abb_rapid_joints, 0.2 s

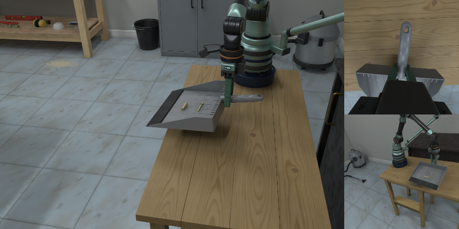R joints -34 21 106 51 -93, 344 234 874, 2 2 -100, 80 60 3, 22. Camera 961 906 1427, -44 -71 -55, -84 55 -4
MoveAbsJ [-34.2,21.2,106.3,50.9,-92.8], vmax, fine, tool0;
g_MoveTo 21.6;

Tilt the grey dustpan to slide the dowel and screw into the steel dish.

MoveAbsJ [-32.0,23.4,102.5,52.2,-85.7], vmax, fine, tool0;
g_MoveTo 0.9;
